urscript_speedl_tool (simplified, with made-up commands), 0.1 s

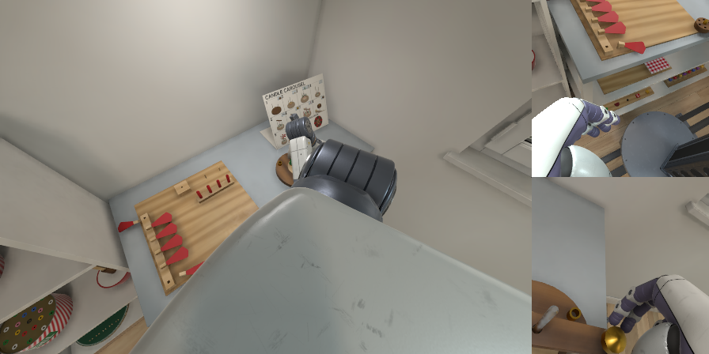R 211 592 512, 0 100 0, 98 0 22, 30, tips 14 24 124, 24 69 125, 6 70 125, -10 41 59, -22 41 54. L -262 515 -301, 68 74 1, 41 -37 -83, 96, tips 15 12 123, 21 -106 124, 4 -106 125, -13 -107 122, -28 -104 102. Base. Head -58 55. Camera 1521, 0 82 57, 100 0 0

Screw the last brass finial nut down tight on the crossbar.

right: speedl(in_tool([-0.003, 0.002, -0.009, -0.01, -0.01, -1.42]), a=5)
right: rq_move(174)
right: set_thumb([0.000, 0.000, 0.000])
right: set_index([-0.009, 0.011, 0.000])
right: set_middle([0.000, 0.000, 0.000])
right: set_ring([0.000, 0.000, 0.000])
right: set_little([0.000, 0.000, 0.000])
left: speedl(in_tool([0.000, 0.000, 0.000, 0.00, 0.00, 0.00]), a=5)
left: rq_move(0)
left: set_thumb([0.000, 0.000, 0.000])
left: set_index([0.000, 0.000, 0.000])
left: set_middle([0.000, 0.000, 0.000])
left: set_ring([0.000, 0.000, 0.000])
left: set_little([0.000, 0.000, 0.000])
set_base([0.000, 0.000, 0.00])
set_head([0.00, 0.00])
